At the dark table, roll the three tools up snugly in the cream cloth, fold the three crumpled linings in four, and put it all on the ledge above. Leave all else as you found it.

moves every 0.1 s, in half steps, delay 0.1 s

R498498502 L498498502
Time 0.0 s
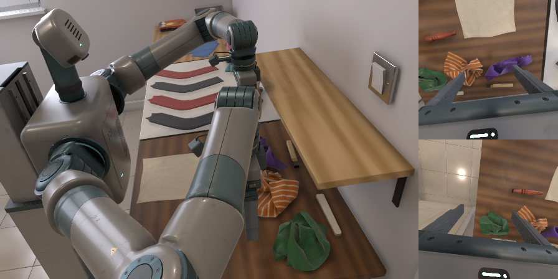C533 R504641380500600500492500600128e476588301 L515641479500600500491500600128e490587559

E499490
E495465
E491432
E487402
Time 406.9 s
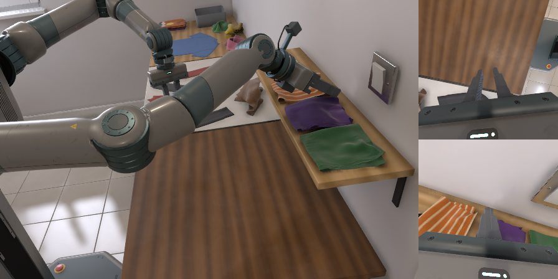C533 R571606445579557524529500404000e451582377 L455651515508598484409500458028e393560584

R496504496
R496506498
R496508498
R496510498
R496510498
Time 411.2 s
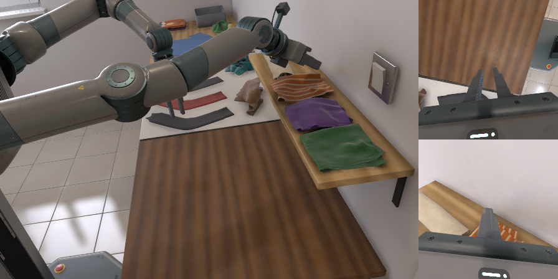C533 R568602481571556543551500414000e446574409 L455651515508598484409500458028e394560584

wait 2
R492500495
R492504495
R492508495
R492512495
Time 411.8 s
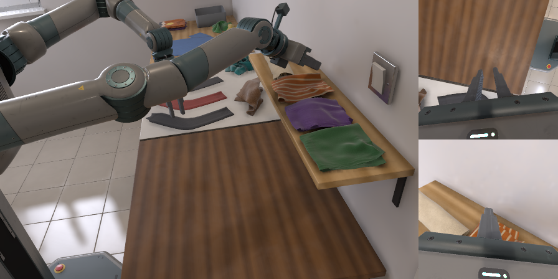C533 R568603481571556542551500414000e446574409 L455651515508598484409500458028e394560584

R492512497
R492514497
R492512497
R492514497
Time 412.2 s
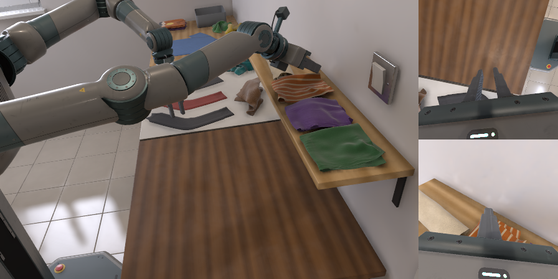C533 R568605481571556542551500414000e446575409 L455651515508598484409500458028e394560584

R492512497
R492512497
R492512495
R492512495
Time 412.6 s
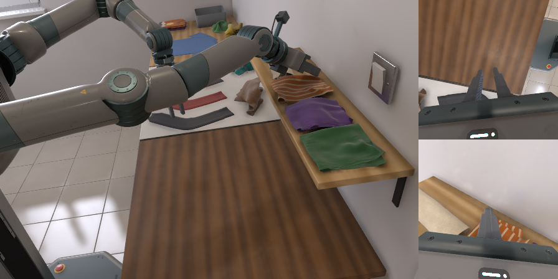C533 R568608481571556542551500414000e446577409 L455651515508598484409500458028e394560584

R492512495
R492512497
R492512497
R492512497
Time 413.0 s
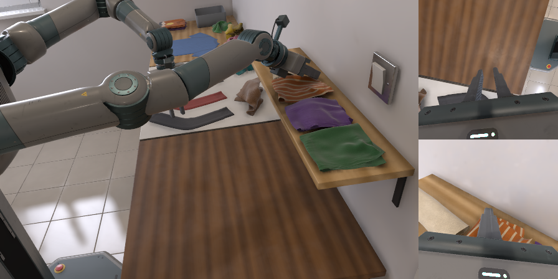C533 R568610481571556543551500414000e446578409 L455651515508598484409500458028e394560584

R492510495
hold
hold
R492498495
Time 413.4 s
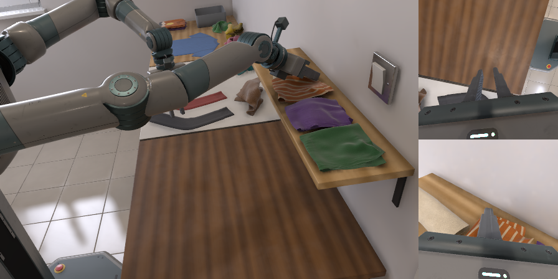C533 R568611481571556543551500414000e446579409 L455651515508598484409500458028e394560584

hold
hold
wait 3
R492490495
R491480493
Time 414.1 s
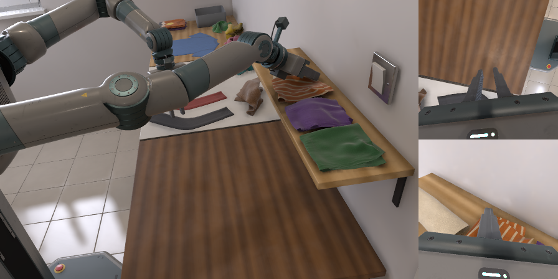C533 R568611481571556543551500414000e446579409 L455651515508598484409500458028e394560584

R489464493
R485454491500500500510
R477450490500504500509
R467454485500510500508
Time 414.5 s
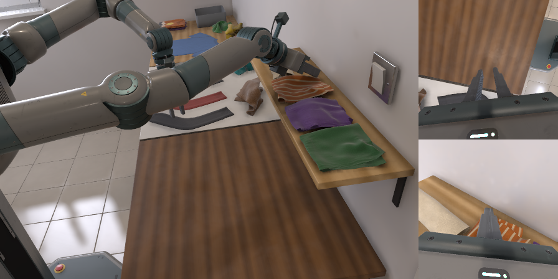C533 R567607481571556542551500414010e447577407 L456651515507598484409500458028e394560584

R452462480500516500500
R436468474502520500518
R426478471502522500500
R422486469502524500509
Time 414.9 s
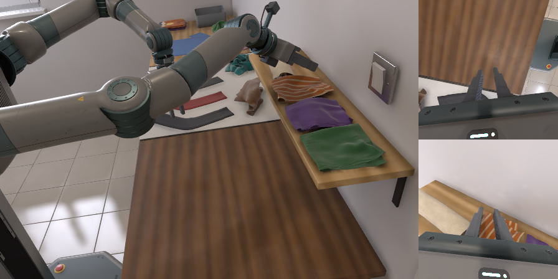C533 R561600479574556537545500411028e449577396 L456651515508598484409500458028e394560584

R424496471500524500500
R428502473500522500505
R436508476500520500500
R446512479500518500503
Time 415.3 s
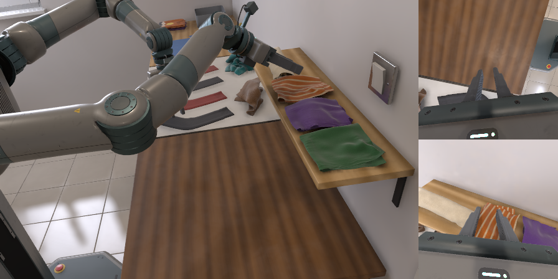C533 R549599474578556527532500405042e451579386 L455651515508598484409500458028e394560584

R457514482500514502500
R467512485500512502500
R479506490
hold
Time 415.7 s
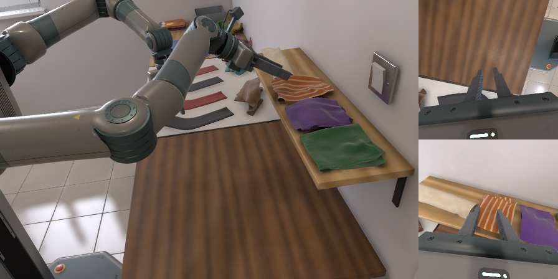C533 R542601471580556520524500403045e451581383 L455651515507598484409500458028e394560584

hold
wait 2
R498500498
R498504498
R498510498
